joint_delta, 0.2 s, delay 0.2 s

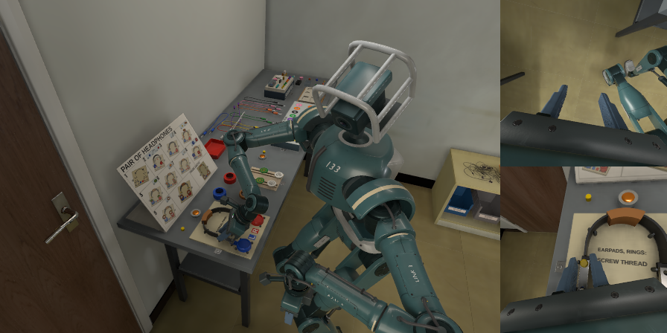R joints 77 17 -100 110 -140 97 114, 454 -41 35, 58 -19 -79, -31 -95 0, 23. L joints 75 82 -85 136 81 -84 19, 303 298 67, 1 0 -100, -59 -81 0, 57. Torso joints 344. Base. Camera 518 716 950, -17 -76 -62, -97 22 0

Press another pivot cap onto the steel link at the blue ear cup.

R515517536504537505491505 L499500499500499501500500 B500500500
